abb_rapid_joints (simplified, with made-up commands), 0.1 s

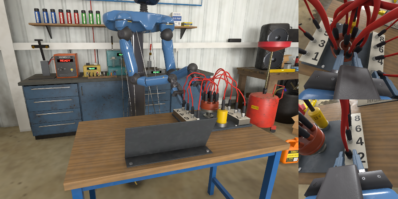R joints -35 7 94 -38 -67 52, 572 -23 106, 75 -17 -64, -22 -98 0, 27. L joints -11 12 101 1 -69 -2, 646 105 173, 69 -15 -71, -21 -98 0, 27. Torso joints 759. Base. Camera 1461 -928 515, -79 54 -30, 57 82 0
T_ROB_R: MoveAbsJ [-35.2,6.8,94.0,-37.9,-67.4,52.3], v10, fine, tool0;
T_ROB_R: g_MoveTo 26.8;
T_ROB_L: MoveAbsJ [-10.7,12.5,101.4,1.1,-69.1,-1.7], v10, fine, tool0;
T_ROB_L: g_MoveTo 26.7;
Set_torso [759.0];
Set_base [0.0,0.0,0.0];

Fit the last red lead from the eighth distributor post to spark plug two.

T_ROB_R: MoveAbsJ [-36.3,5.6,96.7,-38.1,-69.2,52.1], v150, fine, tool0;
T_ROB_R: g_MoveTo 32.8;
T_ROB_L: MoveAbsJ [-10.6,11.2,104.6,1.1,-71.0,-1.7], v150, fine, tool0;
Set_base [-0.1,0.1,0.0];
